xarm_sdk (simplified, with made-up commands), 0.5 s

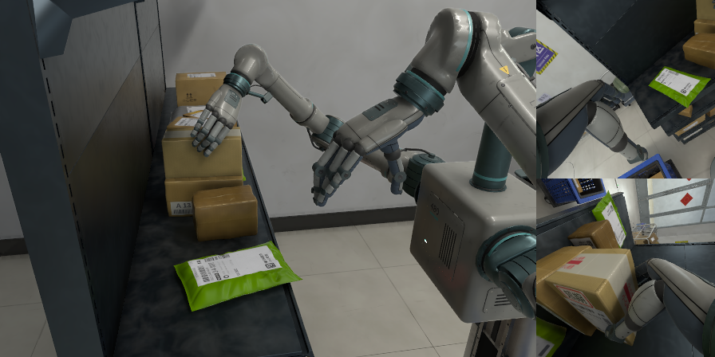R 606 -254 175, 63 -11 -77, 6 99 -9, 85, tips 13 -8 122, 21 97 121, 4 87 123, -12 88 120, -28 89 104. L 397 200 263, 0 0 -100, -100 0 0, 93, tips 15 10 122, 21 -103 119, 4 -105 123, -13 -106 119, -28 -102 98. Camera 593 724 534, -12 -90 -43, -99 13 0
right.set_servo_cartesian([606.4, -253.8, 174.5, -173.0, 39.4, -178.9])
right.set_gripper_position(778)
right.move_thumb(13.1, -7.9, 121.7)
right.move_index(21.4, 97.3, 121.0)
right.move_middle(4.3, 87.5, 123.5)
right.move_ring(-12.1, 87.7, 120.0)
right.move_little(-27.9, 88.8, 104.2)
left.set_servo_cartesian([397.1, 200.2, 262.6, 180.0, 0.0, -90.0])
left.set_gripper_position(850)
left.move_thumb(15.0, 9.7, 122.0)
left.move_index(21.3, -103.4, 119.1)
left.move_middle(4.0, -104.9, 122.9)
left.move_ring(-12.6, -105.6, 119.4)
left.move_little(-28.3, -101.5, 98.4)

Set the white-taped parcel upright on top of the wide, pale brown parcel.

right.set_servo_cartesian([606.5, -253.3, 174.4, -172.9, 39.3, -178.8])
right.set_gripper_position(850)
right.move_thumb(13.5, -18.4, 117.4)
right.move_index(21.4, 107.8, 116.6)
right.move_middle(4.2, 105.4, 120.5)
right.move_ring(-12.2, 102.2, 118.0)
right.move_little(-28.0, 99.6, 99.0)
left.set_servo_cartesian([397.1, 200.5, 262.5, 180.0, 0.0, -90.0])
